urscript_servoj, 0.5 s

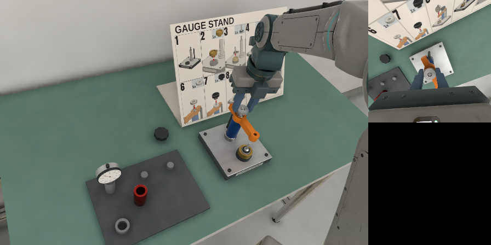R joints 26 18 -22 108 8 56 -5, 388 -321 1017, 1 -1 -100, -72 -69 0, 30. Torso joints 501. Base. Camera 280 222 1537, 28 -58 -77, -80 -58 15
servoj([0.4474, 0.3086, -0.3904, 1.8764, 0.1372, 0.9711, -0.0922])
rq_move(185)
set_torso([0.501])
set_base([0.000, 0.000, 0.0000])

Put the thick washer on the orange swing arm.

servoj([0.4512, 0.3244, -0.3864, 1.8943, 0.1458, 0.9431, -0.0993])
rq_move(208)
set_base([0.000, 0.000, 0.0003])
